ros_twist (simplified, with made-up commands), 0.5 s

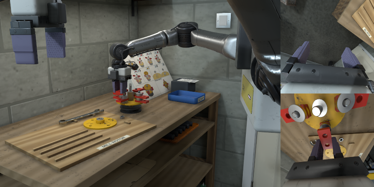R 578 -373 119, 0 0 -100, -94 35 0, 28. L 516 347 352, 0 0 -100, 0 -100 0, 94. Base. Camera 214 846 404, 21 -95 -23, -98 -21 -1

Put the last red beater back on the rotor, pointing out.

right_twist: {linear: {x: -0.001, y: -0.001, z: -0.042}, angular: {x: 0.00, y: -0.01, z: 0.00}}
right_gripper: {position: 0.001}
left_twist: {linear: {x: 0.000, y: 0.000, z: 0.000}, angular: {x: 0.00, y: 0.00, z: 0.00}}
left_gripper: {position: 0.094}
cmd_vel: {linear: {x: 0.000, y: 0.000}, angular: {z: 0.000}}
